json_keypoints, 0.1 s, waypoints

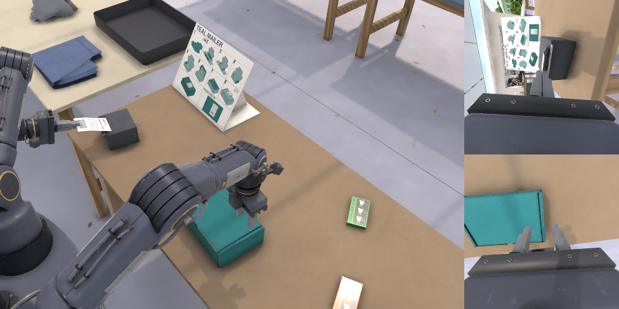R 576 -118 167, 0 0 -100, -1 -100 0, 40. L 357 560 116, 96 -14 -26, -26 4 -97, 0. Base. Camera 153 -660 1098, 40 58 -71, 82 -58 0
{"right": {"points": [576.3, -117.6, 286.9, 576.3, -87.7, 166.9, 576.0, -147.8, 167.0]}, "left": {"points": [241.9, 576.6, 147.9, 353.9, 560.5, 106.8, 359.1, 559.7, 126.1]}, "base": [0.0, 0.0, 0.000]}

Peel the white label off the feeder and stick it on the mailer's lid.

{"right": {"points": [576.3, -117.5, 287.1, 576.1, -87.4, 167.1, 576.3, -147.5, 167.1]}, "left": {"points": [240.6, 505.0, 178.4, 352.6, 488.4, 137.3, 357.8, 487.7, 156.6]}, "base": [0.2, 0.0, 0.000]}
